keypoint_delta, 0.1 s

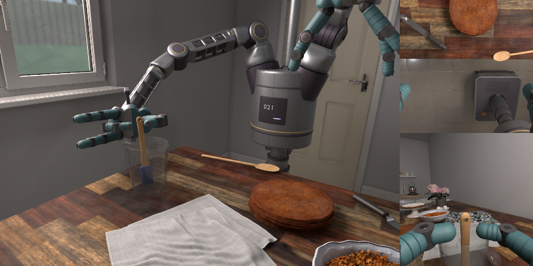R -179 219 793, 38 -17 -91, -92 3 -39, 31, tips 0 -31 208, 37 163 207, 0 28 211, -37 164 207. L 379 32 771, 0 100 0, -81 0 59, 202, tips 0 120 232, 37 -163 208, 0 -117 234, -37 -163 208. Camera 1251, 0 29 96, 100 -1 0

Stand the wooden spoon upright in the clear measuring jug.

R497500505505500503497501499t500500500i500500500m500500500r500500500 L493503505513507493497492496t500492500i500499499m500508500r500499499
